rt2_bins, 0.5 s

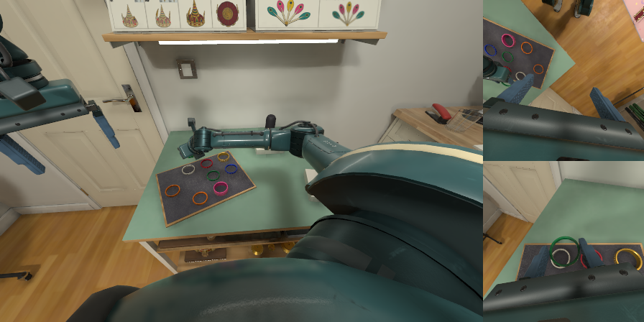R 644 -206 919, 75 3 -66, 4 -100 0, 58. L 478 49 1150, 0 0 -100, 0 100 0, 110. Base. Head -38 43. Camera 94 -51 1352, 57 -45 -68, -62 -79 0

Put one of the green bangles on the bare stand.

0 110 34 159 127 128 87 130 128 128 128 128 128 128 0 128 128 128 128 128
